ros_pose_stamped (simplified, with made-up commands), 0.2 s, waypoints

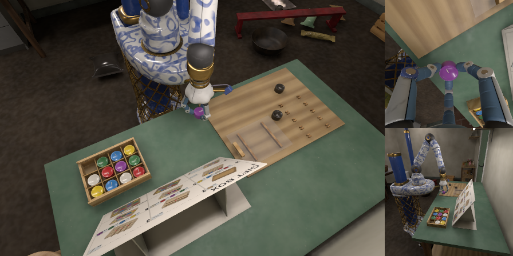R 356 0 869, 1 1 -100, 50 -86 0, 33, tips 0 -25 146, 21 12 146, -20 12 146. Base. Camera 754 -242 1511, -46 25 -85, 47 88 0
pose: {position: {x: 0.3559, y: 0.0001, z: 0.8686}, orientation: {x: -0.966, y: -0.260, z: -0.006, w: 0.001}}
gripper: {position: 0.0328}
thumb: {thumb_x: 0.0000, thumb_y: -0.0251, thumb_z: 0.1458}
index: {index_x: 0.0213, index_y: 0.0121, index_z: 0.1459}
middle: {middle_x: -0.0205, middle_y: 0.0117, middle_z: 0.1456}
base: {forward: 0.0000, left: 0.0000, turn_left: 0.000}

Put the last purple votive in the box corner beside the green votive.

pose: {position: {x: 0.3573, y: -0.1028, z: 0.8686}, orientation: {x: -0.965, y: -0.261, z: -0.001, w: -0.002}}
gripper: {position: 0.0177}
thumb: {thumb_x: 0.0000, thumb_y: -0.0123, thumb_z: 0.1408}
index: {index_x: 0.0044, index_y: 0.0022, index_z: 0.1381}
middle: {middle_x: -0.0045, middle_y: 0.0028, middle_z: 0.1377}
base: {forward: 0.0000, left: -0.0001, turn_left: 0.000}
